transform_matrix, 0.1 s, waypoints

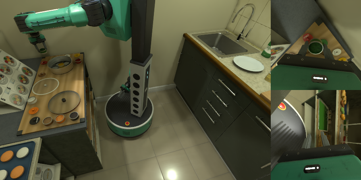R 51 96 519, 22 81 -55, 29 48 83, 34. L 730 244 946, 0 1 -100, -21 -98 -1, 53. Base. Camera -506 918 1613, 30 -64 -71, -90 -44 2
right matrix: -0.934 0.286 0.216 0.051 0.335 0.484 0.808 0.096 0.127 0.827 -0.548 0.519; gripper: 0.034
left matrix: 0.978 -0.210 0.005 0.730 -0.210 -0.978 0.012 0.244 0.002 -0.012 -1.000 0.946; gripper: 0.053
base: 0.000 0.000 0.000

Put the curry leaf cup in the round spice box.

right matrix: -0.933 0.286 0.216 0.051 0.336 0.484 0.808 0.095 0.127 0.827 -0.548 0.519
left matrix: 1.000 0.018 0.003 0.691 0.018 -1.000 0.011 0.260 0.003 -0.011 -1.000 0.946; gripper: 0.038
